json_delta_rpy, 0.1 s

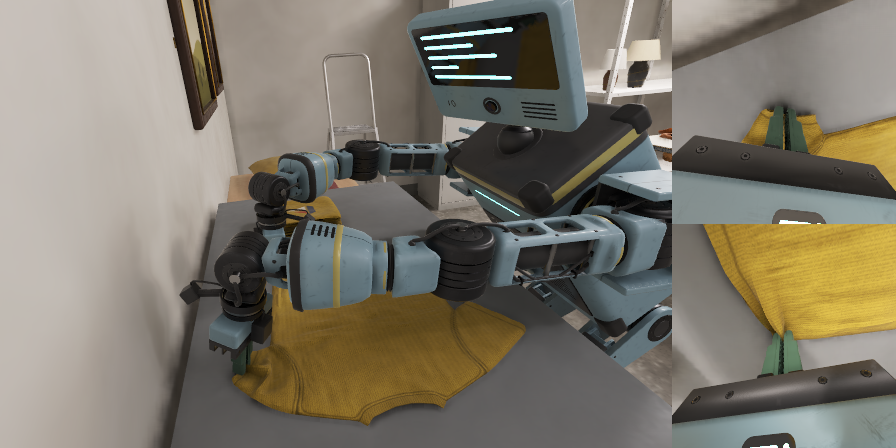R 689 -107 15, 5 1 -100, -2 100 1, 3. L 764 190 16, 18 -9 -98, -51 -86 -1, 5. Base. Camera 675 707 483, -16 -90 -41, -98 20 -6

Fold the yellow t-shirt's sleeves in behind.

{"right": {"position": {"x": -0.5, "y": 0.3, "z": 2.0}, "rotation": {"roll": 0.1, "pitch": -0.4, "yaw": 0.1}, "grip": 0.00}, "left": {"position": {"x": -0.6, "y": 0.2, "z": 3.4}, "rotation": {"roll": -0.1, "pitch": -0.3, "yaw": 0.3}, "grip": 0.06}}
